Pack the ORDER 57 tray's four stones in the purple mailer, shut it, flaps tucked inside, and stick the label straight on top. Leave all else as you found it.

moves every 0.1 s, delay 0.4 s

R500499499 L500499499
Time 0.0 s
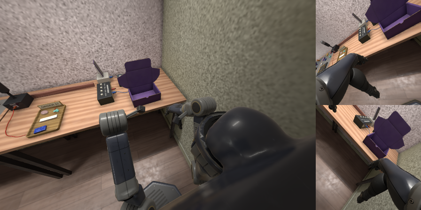C547 R521626337500600500440500580096t515488623i521606624m504606625r487607622l472604602e548636275 L454618318500600500560500420096t515512623i521394624m504394625r487393622l472396602e485620243 E464547

hold
L499497500501501500500
L499494503503502500500e495501503
L498489506504503501500e491502506
L498486508505503501500e489501508
L498482510507505501500e487501509
L498480512508506502500e484502510
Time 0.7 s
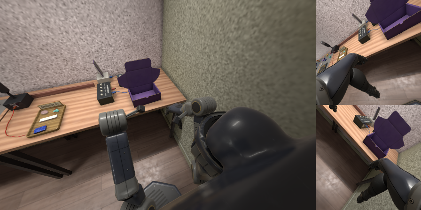C547 R521625337500600500440500580096t515488623i521606624m504606625r487607622l472604602e548636276 L454617319500600502559501419096t515512623i521394624m504394625r487393622l472396602e484620243 E464547

L498478512509507503500e480502511
L499476512509509504500e477502511
L501476512509510505500e474502512
L502478511508511506500e471502511
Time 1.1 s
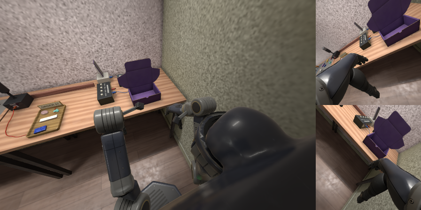C547 R521626337500600500440500580096t515488623i521606624m504606625r487607622l472604602e548636275 L453610324498599511553511416096t515512623i521394624m504394625r487393622l472396602e478621247 E464547

L503479509508512506500e468501510
L505481508507514505500e466500509
L507486507506515505500e464499508
L508490505504515505500e461498507
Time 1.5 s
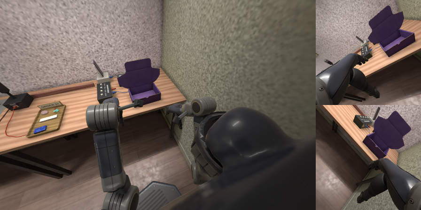C547 R521625337500600500440500580096t515488623i521606624m504606625r487607622l472604602e548636275 L453600330492597524538525411096t515512623i521394624m504394625r487393622l472396602e467621252 E464547

L508495503502515504500e460496506
L508500501500515503500e459494503
L506505498498514503500e459493500
L504510494495514502500e459492498
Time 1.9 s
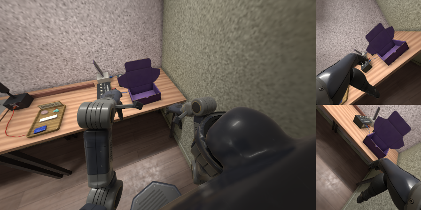C547 R521625337500600500440500580096t515488623i521606624m504606625r487607622l472604602e549636275 L456593335491594534516535408096t515512623i521394624m504394625r487393622l472396602e451621256 E464547

L501516491493513501500e460492495
L499520489492511501500e462492492
L497523486491509500500e465492489
L495524484490508500500e468493488
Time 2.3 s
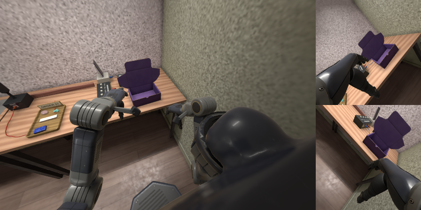C547 R521625337500600500440500580096t515488623i521606624m504606625r487607622l472604602e549636275 L458595334493594532494532405096t515512623i521394624m504394625r487393622l472396602e433618256 E464547

L494524483489507499500e472493487
L493523483489506499500e475493487
L493520483491504499500e479494487
L494518484492503499500e483495489
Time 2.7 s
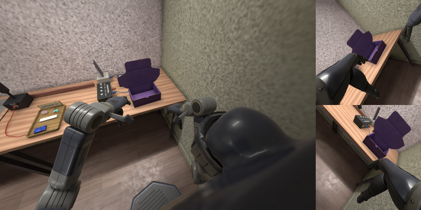C547 R521625337500600500440500580096t515488623i521606624m504606625r487607622l472604602e549636276 L458605329496598520479519404096t515512623i521394624m504394625r487393622l472396602e418615251 E464547

L496514487493502498500e487496491
L497510490494501499500e491496494
L497505493497501500500e494497496
L499502496
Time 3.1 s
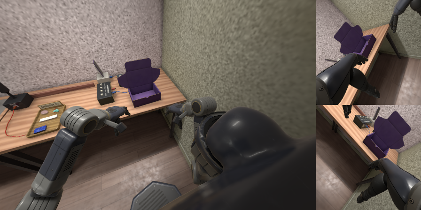C547 R521625337500600500440500580096t515488623i521606624m504606625r487607622l472604602e549636275 L455615321499600506473505404096t515512623i521394624m504394625r487393622l472396602e409612246 E464547

hold
hold
hold
hold
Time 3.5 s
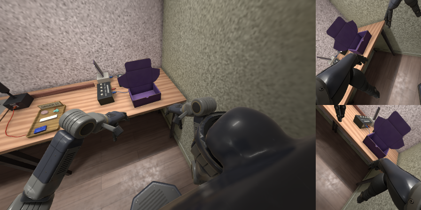C547 R521626337500600500440500580096t515488623i521606624m504606625r487607622l472604602e549636275 L454618318500600500471500404096t515512623i521394624m504394625r487393622l472396602e406611243 E464547

L500499499
L500499498
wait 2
L500499499
Le507505501
Le517514502
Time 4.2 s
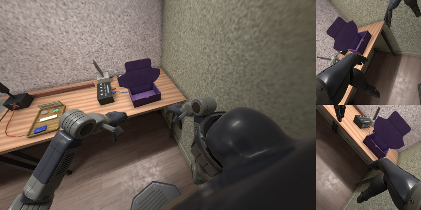C547 R521626337500600500440500580096t515488623i521606624m504606625r487607622l472604602e549636275 L454618318500600500471500404096t515512623i521394624m504394625r487393622l472396602e406612243 E464547

Le524518502
Le525516502
L500499499500500500500e525514502
Le524512502
hold
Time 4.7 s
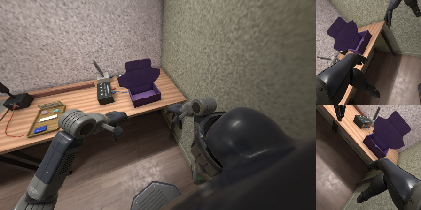C547 R521625337500600500440500580096t515488623i521606624m504606625r487607622l472604602e549636276 L454618318500600500471500404096t515512623i521394624m504394625r487393622l472396602e412616244 E464547

hold
hold
B502501497
B509503488
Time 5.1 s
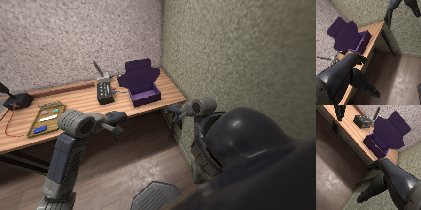C547 R521625337500600500440500580096t515488623i521606624m504606625r487607622l472604602e549636275 L454618318500600500471500404096t515512623i521394624m504394625r487393622l472396602e421621245 E464547

L500500499 B520507474
B531510460
B540513448
B547515439
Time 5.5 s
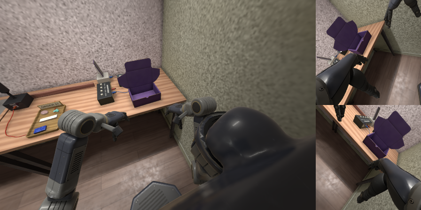C546 R521625337500600500440500580096t515488623i521606624m504606625r487607622l472604602e548636276 L454618318500600500471500404096t515512623i521394624m504394625r487393622l472396602e420621246 E464547

B553516432
R500500499 B556517428
B556517428
B553516430
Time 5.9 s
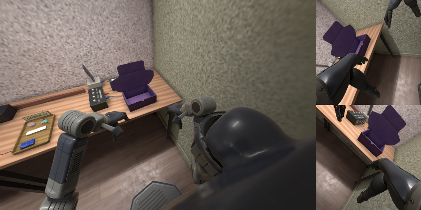C546 R521625337500600500440500580096t515488623i521606624m504606625r487607622l472604602e547636276 L454618318500600500471500404096t515512623i521394624m504394625r487393622l472396602e418621249 E464547

B549514435
L502499498500500500500 B543513444
B535511455
B525509467
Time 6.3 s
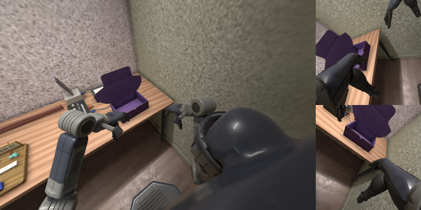C547 R521626337500600500440500580096t515488623i521606624m504606625r487607622l472604602e548636276 L454618318500600500471500404096t515512623i521394624m504394625r487393622l472396602e419621249 E464547

B514505480
hold
hold
hold
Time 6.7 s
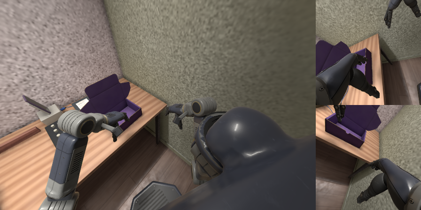C547 R521626336500600500440500580096t515488623i521606624m504606625r487607622l472604602e549636274 L454618317500600500471500404096t515512623i521394624m504394625r487393622l472396602e421621245 E464547

hold
hold
hold
hold
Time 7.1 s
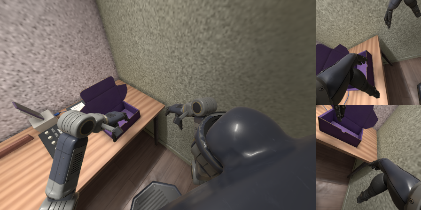C547 R521625337500600500440500580096t515488623i521606624m504606625r487607622l472604602e548637275 L454618318500600500471500404096t515512623i521394624m504394625r487393622l472396602e421621245 E464547

hold
hold
hold
E505500
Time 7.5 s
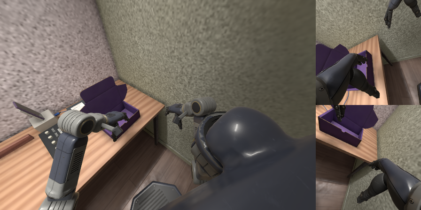C547 R521626337500600500440500580096t515488623i521606624m504606625r487607622l472604602e549636275 L454618318500600500471500404096t515512623i521394624m504394625r487393622l472396602e421621244 E464547

E523499
E552498
E585497
E614496
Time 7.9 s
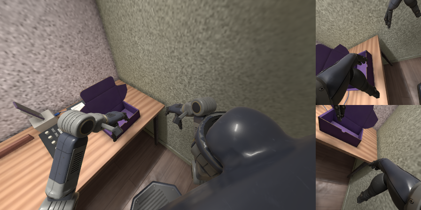C547 R521626337500600500441500580096t515488623i521606624m504606625r487607622l472604602e549636275 L454618318500600500471500404096t515512623i521394624m504394625r487393622l472396602e421621245 E464547

E635495
E645495
E642495
E627495
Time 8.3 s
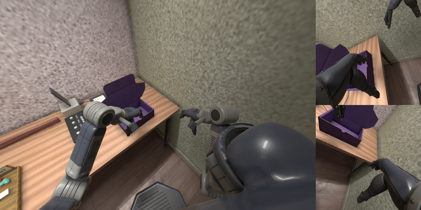C546 R553626325500600500468500595096t515488623i521606624m504606625r487607622l472604602e560637258 L483618328500600500443500418096t515512623i521394624m504394625r487393622l472396602e429621268 E482546

E601496
E566497
hold
hold
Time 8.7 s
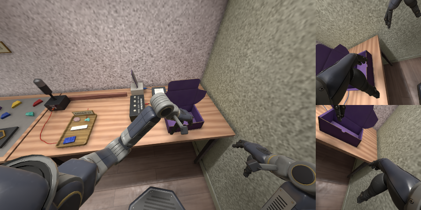C545 R598626277500600500528500596096t515488623i521606624m504606625r487607622l472604602e565637219 L542619320500600500406500465096t515512623i521394624m504394625r487393622l472396602e464622302 E517545

hold
hold
hold
hold
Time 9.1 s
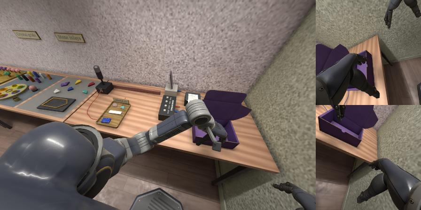C544 R606626254500600500549500587096t515488623i521606624m504606625r487607622l472604602e561637204 L561619308500600500401500487096t515512623i521394624m504394625r487393622l472396602e481622308 E530544

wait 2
Li501500500r500511501l500502501
Li502500500m501500500r500542494l502524507
Li502500500m502500500r502564467l506554496
Lr503551448l507561468
Lr502524456l504538454
Lr501504479l502512463
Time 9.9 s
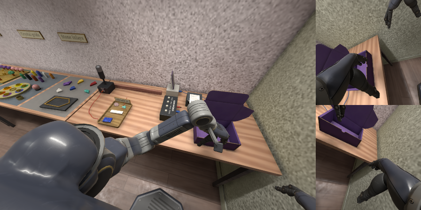C544 R606626254500600500549500587096t515488623i521606624m504606625r487607622l472604602e561637204 L561619308500600500401500487096t515512623i522395624m504394625r487409622l472402605e481622308 E530544

Ll500500483
Lt500499500i501502501m500501500r500499495l501500494
L489500505500497500500t500491501i501512501m500509500
L473501515500493500500t500489501i500514501m500512500
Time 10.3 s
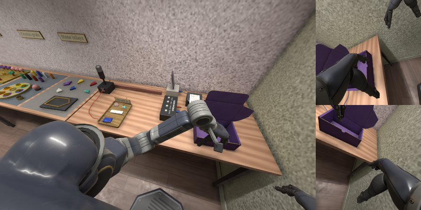C544 R606626254500600500549500587096t515488623i521606624m504606625r487607622l472604602e561637204 L561619308500600500401500487096t515512623i523394624m506394625r490461571l478461565e481622308 E530544

L460502522500490500500t500485501i500512500m500512500
L453502525500489500500t500488500i500510499m500512500
L451502527500488500500t500487500i500511500m500512500
L451502527500488500500t500487500i500512500m500512500
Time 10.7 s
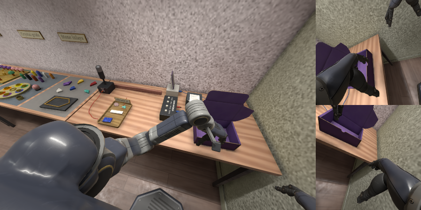C544 R606627254500600500549500587096t515488623i521606624m504606625r487607622l472604602e560637204 L556619311500600500402500483086t515505624i524406626m506402625r490460566l479461559e477624307 E530544

L451502527501488500500t500494500i500506500m500512500
L451502527501488501500t500496500i500505500m500505500
L451502527500488501500t500497500i500503500m500504500
L451502527500488500500
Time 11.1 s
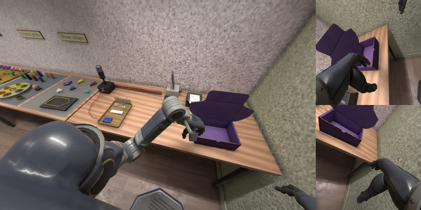C544 R606626254500600500549500587096t515488623i521606624m504606625r487607622l472604602e561637204 L536621322501600500406501465056t515489624i524419625m506416625r490460566l479461559e466630301 E530544

L451503527500488500500t500499500
L451503526500488501500t500495499i500503499m500504499r500500498l500499499
L452502526501488501500t500498500i500501500m500501500r500500499l500499500
L452502527501488500500t500494500i500503500m500503500r500500498l500500499
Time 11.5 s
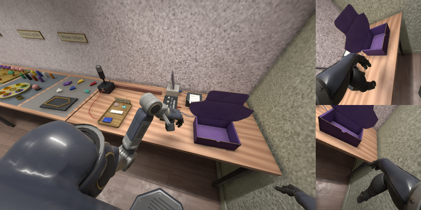C544 R606626254500600500549500587096t515488623i521606624m504606625r487607622l472604602e561637204 L514622334501600500414501448045t515484624i524424625m506423625r490460566l479461559e458633294 E530544

L452502527500488500500t500501500i500498500m501498500r500500501l500500501e487499500
L452502527500487501500
L452502527500487501500t500503500i500498500m500498500
L452502527501488500500
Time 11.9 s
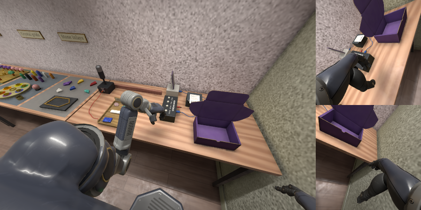C544 R606626254500600500549500587096t515488623i521606624m504606625r487607622l472604602e561637204 L493623346501600501425501434040t515481624i524426625m506426625r490460565l479461559e454634290 E530544

L451502526501488500500
L451502526500488500500
L452502527500488500500
L452502526501488501500
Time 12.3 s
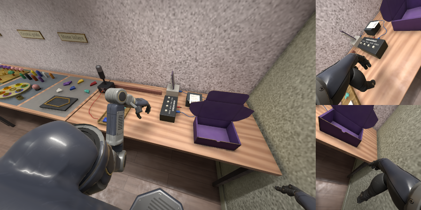C544 R606626254500600500549500587096t515488623i521606624m504606625r487607622l472604602e561637204 L472624358501600501439501421043t515482624i524424625m506424625r490460566l479461560e449633292 E530544

L452502526501487501500
L452502526501487500500
L452502526501488500500
L452502526500488501500
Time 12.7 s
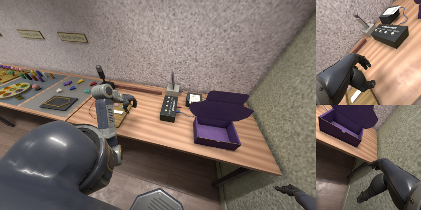C544 R606626254500600500549500587096t515488623i521606624m504606625r487607622l472604602e561637204 L450625369501600501455501411043t515482624i524424625m506424625r490460566l479461560e444630296 E530544

L456506524500489501500e485489510
L463514521501490500500
L476521513501493500500
L491524505
